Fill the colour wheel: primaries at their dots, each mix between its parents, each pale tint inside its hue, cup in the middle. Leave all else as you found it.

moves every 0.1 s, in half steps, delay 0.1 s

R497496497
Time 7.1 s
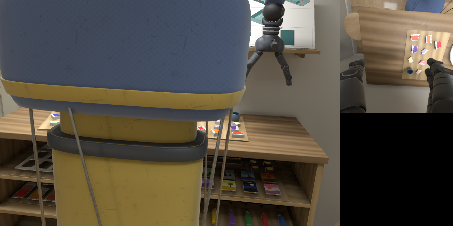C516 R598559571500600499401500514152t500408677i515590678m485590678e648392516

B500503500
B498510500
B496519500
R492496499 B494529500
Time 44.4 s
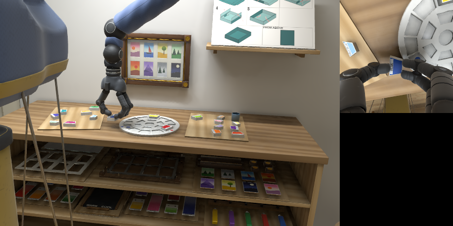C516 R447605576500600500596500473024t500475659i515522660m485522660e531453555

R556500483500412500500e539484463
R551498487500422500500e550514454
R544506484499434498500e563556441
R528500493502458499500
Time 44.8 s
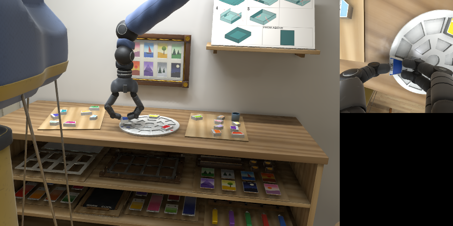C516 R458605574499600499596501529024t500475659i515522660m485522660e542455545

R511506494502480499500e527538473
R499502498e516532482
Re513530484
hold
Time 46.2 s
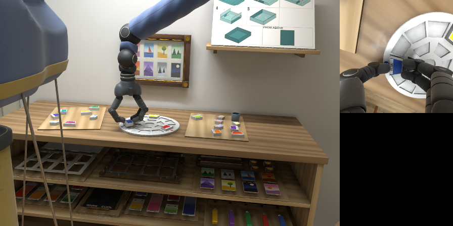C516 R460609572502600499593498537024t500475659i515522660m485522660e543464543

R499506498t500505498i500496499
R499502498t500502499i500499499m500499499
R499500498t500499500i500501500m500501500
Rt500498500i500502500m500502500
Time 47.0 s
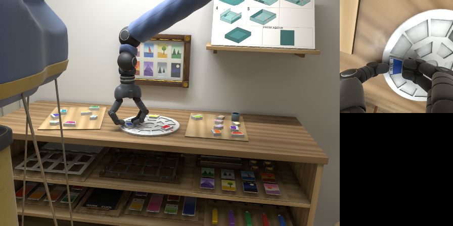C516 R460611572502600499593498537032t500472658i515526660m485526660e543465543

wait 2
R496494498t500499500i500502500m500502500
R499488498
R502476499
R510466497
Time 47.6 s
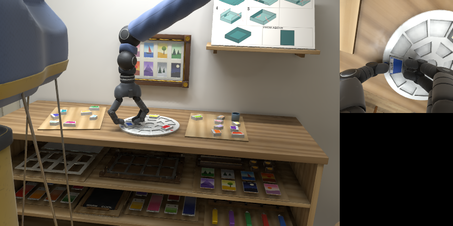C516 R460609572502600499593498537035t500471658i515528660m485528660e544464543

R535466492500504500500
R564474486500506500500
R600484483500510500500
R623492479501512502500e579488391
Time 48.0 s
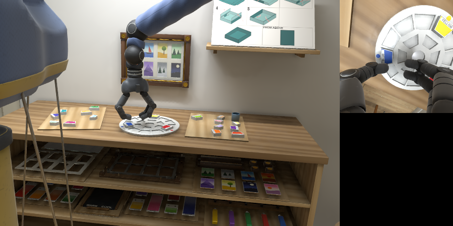C516 R473604570502600499594498533035t500471658i515528660m485528660e554460531

R636498476501514502500e577486380
R636498476500514500500
R636494479500514500500
R634500478500514500500
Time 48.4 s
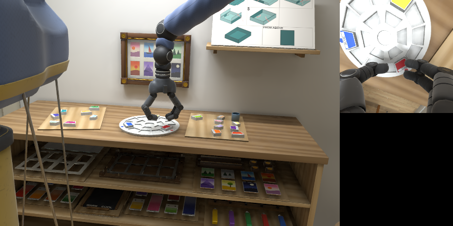C516 R501604566501600499597500524035t500471658i515528660m485528660e568458506

R636498476500514500500e544512381
R637498478500514500500e540514385
R636498476502514499500
R632500477502514499500
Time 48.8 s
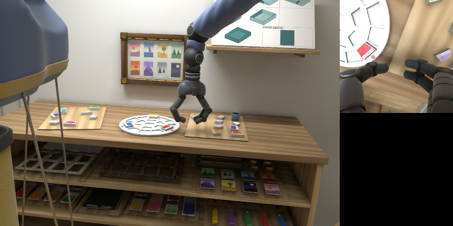C516 R530604562499600500599501514035t500471658i515528660m485528660e576460482

R611502481502512499500
R584508485500508500500
R548510492499504498500
R520510496500502497500
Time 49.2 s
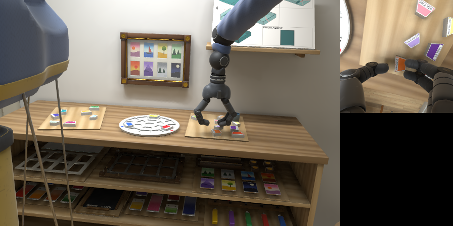C516 R549606559498600500600502508035t500471658i515528660m485528660e578461472

R504506499
R499502498
hold
R496498498
hold
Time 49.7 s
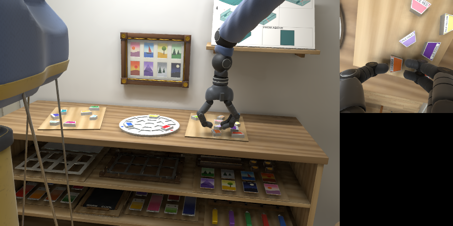C516 R550607559500600500600500507035t500471658i515528660m485528660e578461472

hold
R497504497
R498512494
R498516494
R497514497t500505500i500496500m500496500
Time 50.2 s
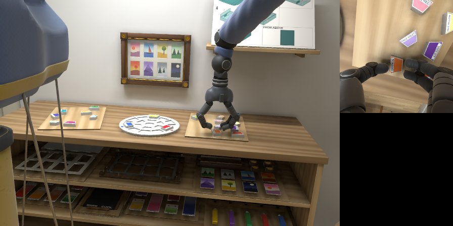C516 R550609558500600500600500508035t500471658i515528660m485528660e578462473

R499510498t500506500i500495500m500495500
R499504498i500495500m500495500
Rt500503500i500495500m500495500
Rt500497500i500499500m500499500
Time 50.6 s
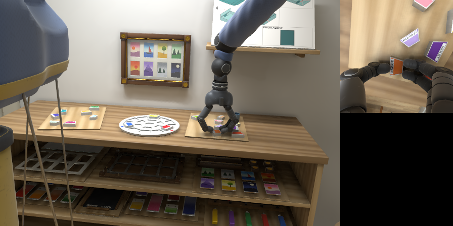C516 R550612558500600500600500508026t500476659i515524660m485524660e578463473

Rt500500499i500498499m500498499
hold
Rt500503499i500497499m500497499
R499492498
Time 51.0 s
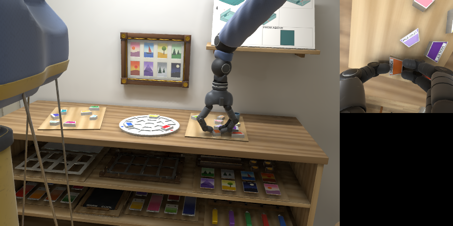C516 R550612558500600500600500508025t500475658i515522660m485522660e578463473

R499488498e500494503
R496476498500504500500t500503499i500497499
R491466502500510500500t500504498m500497499
R480466511500530500500t500505498i500496499
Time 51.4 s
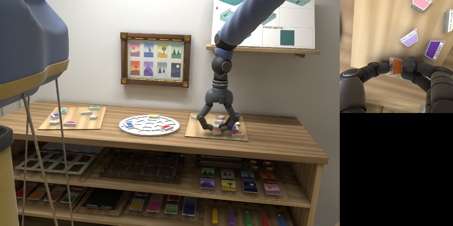C516 R549608558500600500600500504025t500475659i515522660m485522660e578461472

R467474519500550500500
R456486528498570501500t500506497i500495498m500496498
R450494531498582501500e491502546
R449496532500586500500t500507497i500494498m500494498
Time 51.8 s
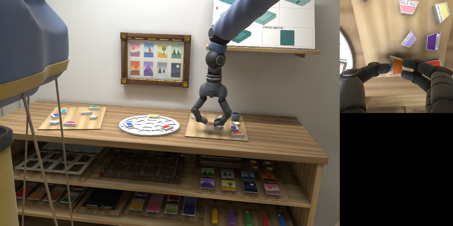C516 R542605564499600500591500460024t500475659i515522660m485522660e577461478

R447494533500588500500
R446496532501586502500
R447496533501588502500e485512548
R447496533500590500500e485512548
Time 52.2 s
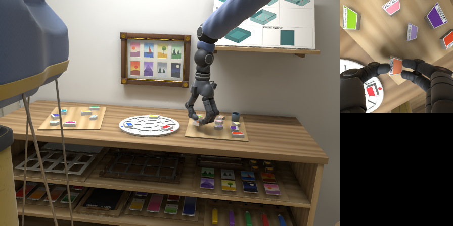C516 R531605571500600500550500413024t500475659i515522661m485522660e575463488

R445496534500590500500e484514550
R446500532500590500500e484514547
R447496533501590502500e483514545
R447496533501590502500e480518548
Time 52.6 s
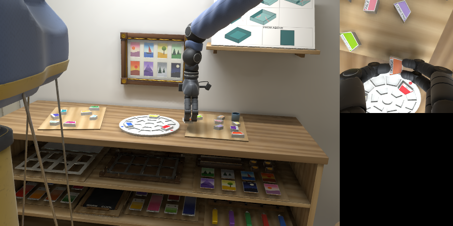C516 R520605578500600500488500401024t500475659i515522661m485522660e571466498

R444496533501590502500e478518549
R447496533500590500500
R447496533500590500500
R452500529500582500500
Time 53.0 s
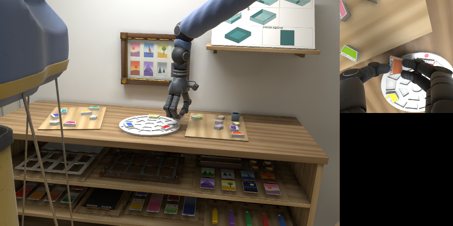C516 R509605585500600500430500428024t500475659i515522661m485522660e567469508

R458500527501574502500
R468502518501554502500e484510528
R482502510500530500500e491502518
R490500503500510500500e495504509
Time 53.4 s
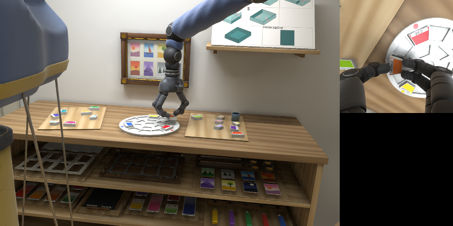C516 R503606590500600500408501461024t500475659i515522661m485522660e563471514

hold
hold
R499498498
hold
R499498498500502500500
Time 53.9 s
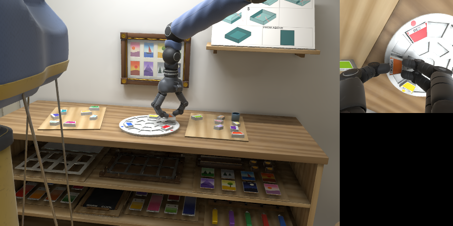C516 R503607590500600500408500462024t500475659i515522661m485522660e563472514

hold
hold
hold
R496502498497500503500
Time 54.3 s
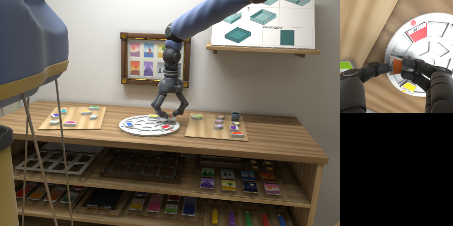C516 R503607590500600500407500463024t500475659i515522661m485522660e563472514

R496510498494502505500
R497514500
R499512498
R497508497
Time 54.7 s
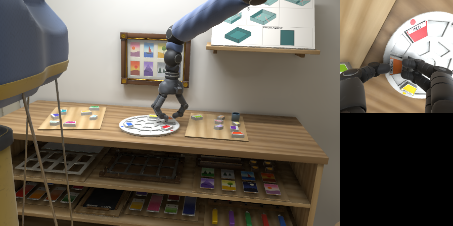C516 R502609590498600497407497464024t500475659i515522661m485522660e562474515

R497506497t500505497i500496498m500496498
Rt500502499i500499499m500499499
R499500498t500499500i500501500m500501500
Rt500498500i500502500m500502500
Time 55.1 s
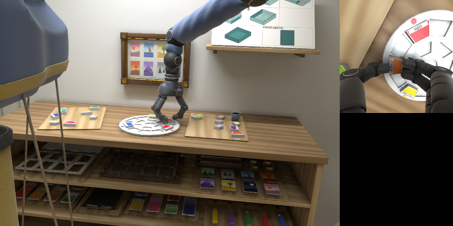C516 R503611590498600497407497463025t500475659i515522660m485522660e562474515

Rt500496500i500504500m500504500
Ri500505500m500504500
Rt500498500i500503500
hold
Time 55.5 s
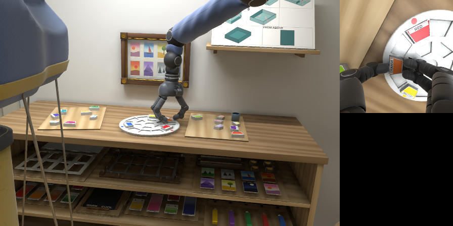C516 R503611590498600497407497463033t500471659i515526661m485526660e562474515

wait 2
R499492498t500499500i500502500m500502500
R499486498
R500476497
R506470492500502500500
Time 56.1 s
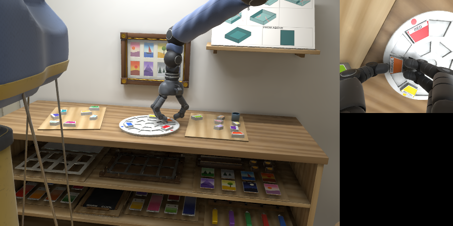C516 R503609590498600497407497463035t500471659i515528661m485528660e563473515

R530472480500508500500
R557478466502514499500
R587486454502518499500e536488424
R607492448502522499500e537484415
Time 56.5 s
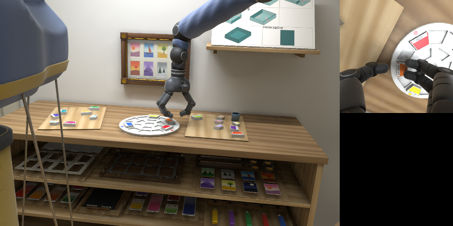C516 R514605584498600498404498472035t500471659i515528661m485528660e569471503

R617496450502526499500
R621498455500528497500
R622498462500526497500
R620496469500526497500
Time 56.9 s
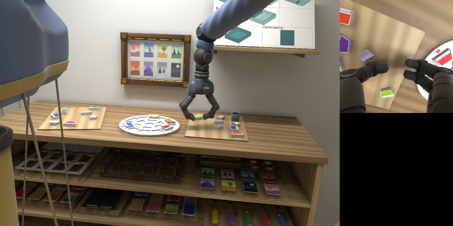C516 R539605575499600499401499490035t500471659i515528661m485528660e575469486

R623496476500526497500e514492447
R618498483502526499500e509490461
R600502490502522499500
R580506494502518496500
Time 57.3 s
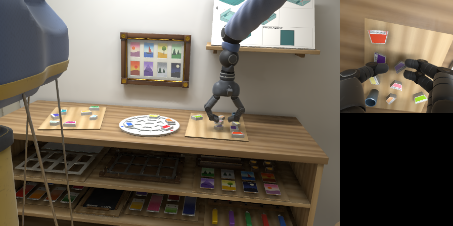C516 R564605571499600500400499508035t500471659i515528661m485528660e577467476

R547508497
R520508499500504497500
R503504500
hold
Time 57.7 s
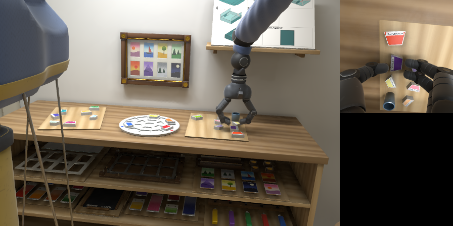C516 R571607571500600500401500513035t500471659i515528661m485528660e577468476

R496498498
hold
hold
hold
R497504497
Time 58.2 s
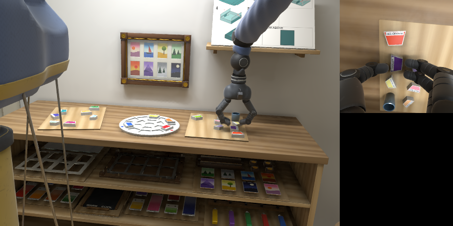C516 R570607571500600500401500513035t500471659i515528661m485528660e577468476

R497512497
R499516498
R497514500t500505500i500495500m500495500
R496510498t500506500i500494500
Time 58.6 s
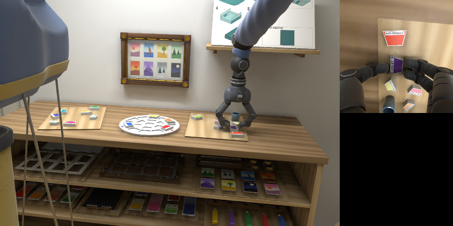C516 R570611571500600500401500513034t500471659i515528661m485527660e577469477

R497504497m500495500
Rt500503500i500494500m500495500
Rt500498500i500499499m500499500
Rt500500498i500497498m500498498
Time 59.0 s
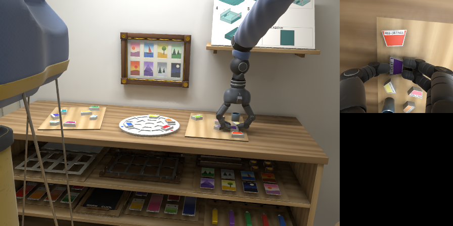C516 R570612571500600500401501513026t500475659i515523661m485523661e577469477

Rt500501498
Rt500503499i500497499m500498499
R499492498
R497486500
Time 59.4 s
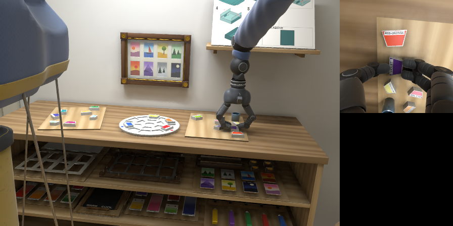C516 R570612571500600500401500513025t500475658i515522660m485522659e577469477

R493474498500502500500t500503499m500498500
R485462497500506500500t500504498i500497499
R458460493500518500500i500496499m500497499
R427468490500534500500t500505498m500496499
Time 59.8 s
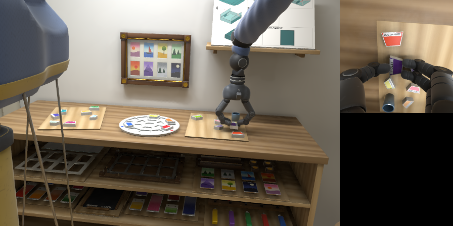C516 R567606571500600500402500519025t500475658i515522660m485522660e578468475

R392482485500550500500i500495499e500500503
R371492482500562500500t500506497i500495498m500495498e497502515
R360496481498568501500t500507497i500494498
R360498481500568503500
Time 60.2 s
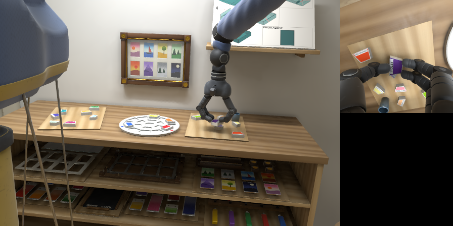C516 R542604567501600500417501556024t500475658i515522661m485522660e577468477

R360498481500566503500
R361496482500566503500e485520548
R363498481500566503500e482520556
R368498481501566502500e480520558
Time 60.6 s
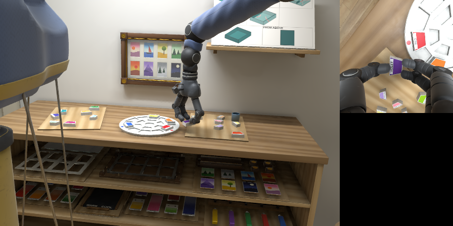C516 R514604563501600500452500588024t500475659i515522661m485522660e574472487

R367498480500566503500e475524564
R364498480500566503500
R374502482498560501500
R395504485498550501500
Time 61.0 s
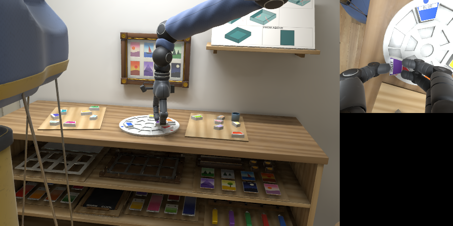C516 R487604560501600500496500600024t500475659i515522661m485522660e568478502

R426506488498536501500
R461508493501520502500
R485506497
Re500500497
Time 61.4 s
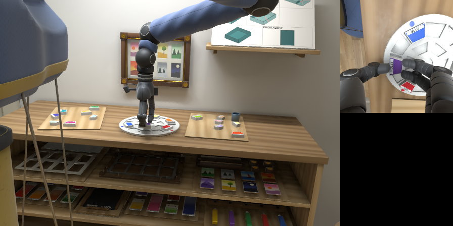C516 R477606558500600500514500599024t500475659i515522661m485522660e565482508

R499500498
hold
hold
hold
R499504496502502499500
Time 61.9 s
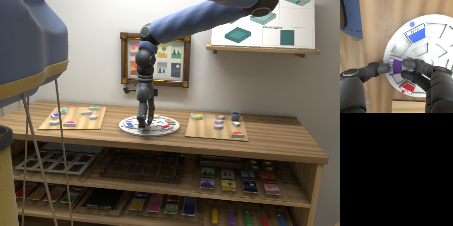C516 R477606558500600500513500599024t500475659i515522661m485522660e564482509

R498510494504502499500
R498514494
R497514497
R497510500502500499500
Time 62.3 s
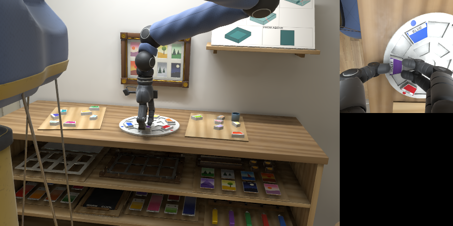C516 R477609558500600502514498599024t500475659i515522661m485522660e565484508

R497506500t500505498i500495498
R499502498t500502499i500498499m500499499
Rt500499500i500501500m500501500
Rt500498500i500503500m500503500
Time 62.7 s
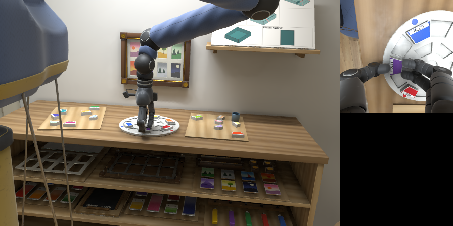C516 R477611558501600502514498599024t500475659i515522661m485522660e564484508

Rt500496500i500504500m500504500
Rt500497500i500505500m500504500
hold
Ri500501500
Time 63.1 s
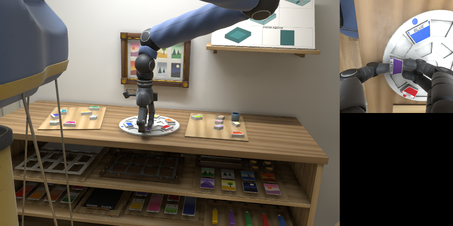C516 R477611558501600502514498599032t500472659i515526661m485526660e564484508

Ri500500499
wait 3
R497494500t500499500i500502500m500501500
R497488500
R496476501500498500500
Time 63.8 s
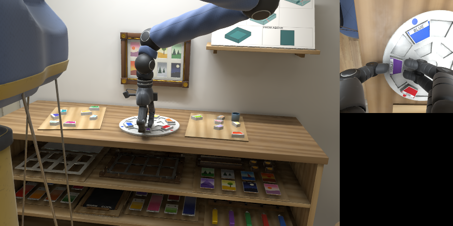C516 R477610558501600502514498599034t500471659i515528660m485527660e564484508

R491466505500490500500
R475466523500470500500e489482527
R459474544499446498500e473488556
R441486567499420496500e455494584
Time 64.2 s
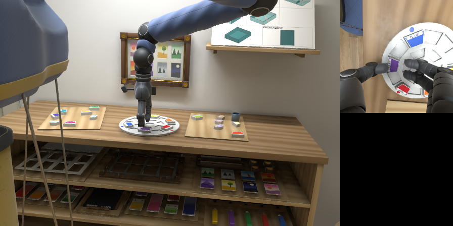C516 R473604563500600502493498600035t500471659i515528660m485527660e562481514

R430494581499402496500e442498597
R423496586499394496500e436496599
R423496586500394497500e433498591
R425496582499396498500e431498586
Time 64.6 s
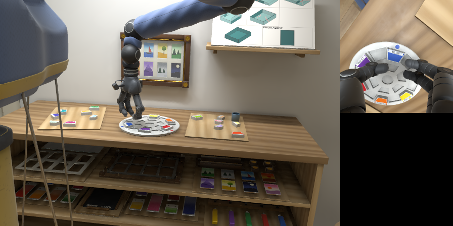C516 R458604580501600502428499570035t500471659i515528660m485527660e548480535

R427496581499396498500e428494582
R428496580500398497500e425490579
R427496581502398499500e426486574
R428494582502400499500e425482569
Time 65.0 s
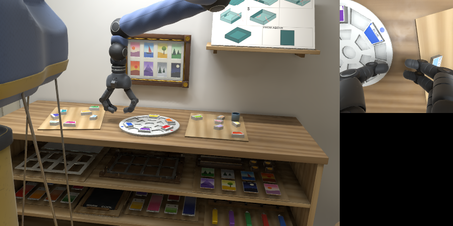C516 R443604598501600501400500503035t500471659i515528660m485527660e532478552

R430496578500402497500e422482566
R431496577502404499500e421482562
R431496577502402499500e419480559
R433496576500402500500e416480556
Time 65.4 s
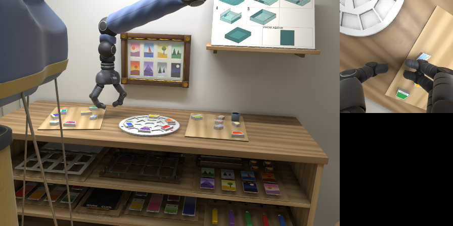C516 R429604614500600501422501437035t500471659i515528660m485528660e515473566

R430496578500402500500e408480555
R430500578502402499500e405478552
R436502571502412499500e412482544
R447508559502424499500e423492535
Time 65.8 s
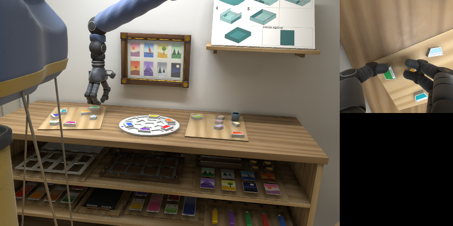C516 R415605631500600500479500402035t500471659i515528660m485528660e496468577

R465510539503450500500e444494523
R482510520503474500500e472504510
R494508502e491512502
R497508497e496514501
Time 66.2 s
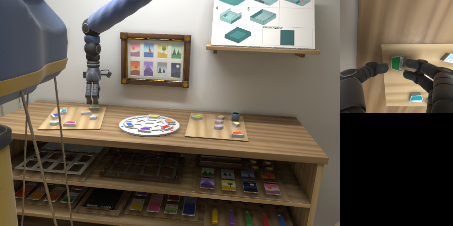C516 R411608636500600500504500400035t500471659i515528660m485528660e488469580

hold
R497500497500500500500
hold
hold
